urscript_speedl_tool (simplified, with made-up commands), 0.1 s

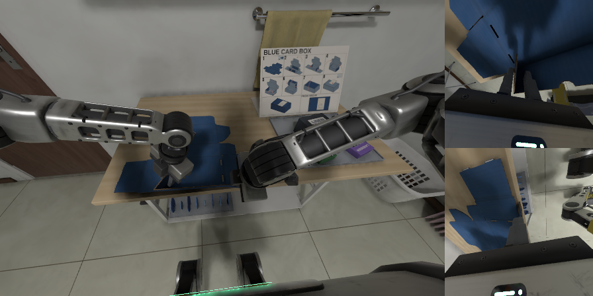R 52 404 218, -14 94 32, 10 34 -94, 0. L -168 409 235, -35 94 -2, 75 27 -60, 22. Base. Head -6 49. Camera 473, 0 75 66, 100 0 0

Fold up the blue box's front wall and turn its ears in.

right: speedl(in_tool([0.000, 0.000, 0.000, 0.00, 0.03, -0.01]), a=5)
right: rq_move(255)
left: speedl(in_tool([-0.002, -0.057, -0.157, -0.49, -0.01, -0.90]), a=5)
left: rq_move(204)
set_base([0.000, 0.000, 0.00])
set_head([0.00, 0.00])
